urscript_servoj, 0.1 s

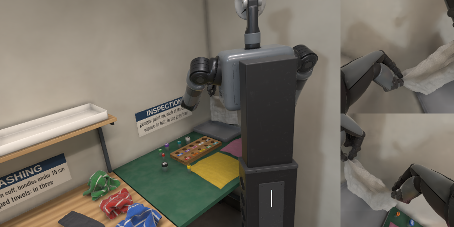R joints 24 6 -47 101 -24 -103 93, 551 -28 257, 24 6 -97, 71 -69 13, 0, tips 17 30 124, 23 44 123, 6 45 63, -14 43 56. L joints 39 17 -19 81 42 -66 -26, 703 82 258, 20 -3 -98, -61 78 -14, 0, tips 17 -27 123, 23 -43 122, 6 -45 63, -14 -43 56. Torso joints 789. Base. Camera -1007 341 770, 94 4 -34, -1 -99 -13
servoj([0.4229, 0.1129, -0.8226, 1.7545, -0.4251, -1.8018, 1.6167]) # right
rq_move(255) # right
set_thumb([0.017, 0.030, 0.124]) # right
set_index([0.023, 0.044, 0.123]) # right
set_middle([0.006, 0.045, 0.063]) # right
set_ring([-0.014, 0.043, 0.056]) # right
servoj([0.6782, 0.2988, -0.3397, 1.4109, 0.7367, -1.1440, -0.4566]) # left
rq_move(254) # left
set_thumb([0.017, -0.027, 0.123]) # left
set_index([0.023, -0.043, 0.122]) # left
set_middle([0.006, -0.045, 0.063]) # left
set_ring([-0.014, -0.043, 0.056]) # left
set_torso([0.789])
set_base([0.000, 0.000, 0.0000])

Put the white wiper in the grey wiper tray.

set_thumb([0.018, 0.038, 0.122]) # right
set_index([0.023, 0.039, 0.120]) # right
set_ring([-0.013, 0.043, 0.056]) # right
set_thumb([0.018, -0.030, 0.123]) # left
set_index([0.023, -0.040, 0.120]) # left
set_ring([-0.013, -0.043, 0.056]) # left
set_base([0.000, 0.000, 0.0003])
